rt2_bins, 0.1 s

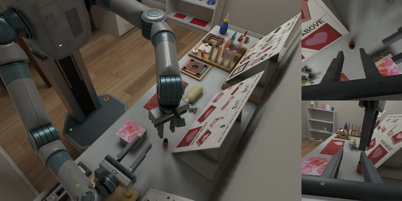R 687 -171 123, -1 100 -9, 100 1 0, 46. L 734 -76 125, 0 0 -100, -42 -91 0, 44. Base. Camera 912 -397 778, -39 49 -78, 80 60 -2

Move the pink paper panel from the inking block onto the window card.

0 128 128 131 128 128 128 163 128 128 131 128 128 128 168 128 128 128
